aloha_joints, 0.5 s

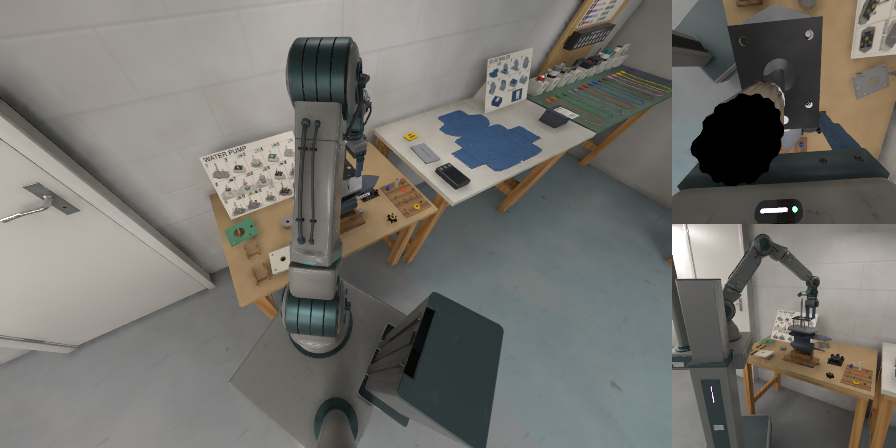R joints 64 32 -7 95 5 54 -132, 249 -499 322, 0 0 -100, 86 -52 0, 99. Torso joints 595. Base. Head -59 55. Camera -39 88 871, 30 -49 -82, -86 -51 0
[1.121, 0.553, -0.121, 1.662, 0.081, 0.935, -2.301, 0.90, 0.595, 0.000, 0.000, 0.000, -1.032, 0.958]

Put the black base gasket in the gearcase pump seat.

[1.121, 0.562, -0.119, 1.666, 0.083, 0.921, -2.302, 0.87, 0.595, 0.000, 0.000, -0.001, -1.032, 0.958]
